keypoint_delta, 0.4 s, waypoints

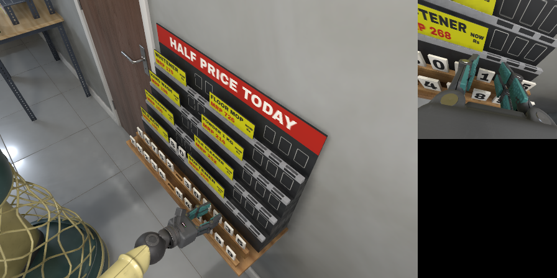R -2 873 442, 72 34 60, 64 0 -77, 44. Base. Camera 989, 0 74 67, 100 1 0

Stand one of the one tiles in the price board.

R502512498501500499500499499 B500500500
